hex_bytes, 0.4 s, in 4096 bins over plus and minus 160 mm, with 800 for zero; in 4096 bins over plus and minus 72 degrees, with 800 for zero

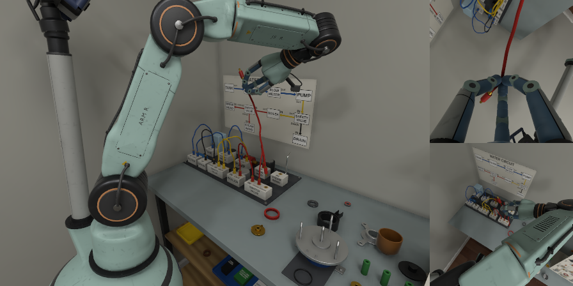R 105 111 745, -61 54 58, -68 1 -73, 2, tips 0 -8 147, 7 6 146, -6 7 147. Base. Camera 590, -2 38 93, 100 5 0

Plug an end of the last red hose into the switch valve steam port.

800800800800800800D8180080080080080080080080080080095B7FD
